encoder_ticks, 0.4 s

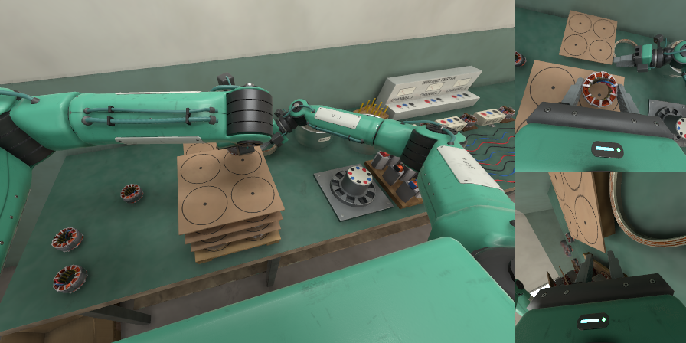R joints 68 43 -82 76 -49 57 10, 674 -159 80, 0 82 -57, 0 -57 -82, 28. L joints 94 7 -87 113 56 -101 102, 523 -83 261, 64 0 -77, 0 -100 0, 63. Torso joints 625. Base. Head -16 50. Camera 130 -24 612, 62 -17 -77, -27 -96 0
2823,2537,1118,2908,1495,2701,2167,28,3115,2129,1054,3334,2684,894,3206,63,625,0,0,2048,1871,2615

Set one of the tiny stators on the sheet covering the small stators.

2824,2537,1118,2909,1495,2701,2167,28,3097,2117,1040,3331,2663,897,3218,53,626,0,0,2048,1871,2615
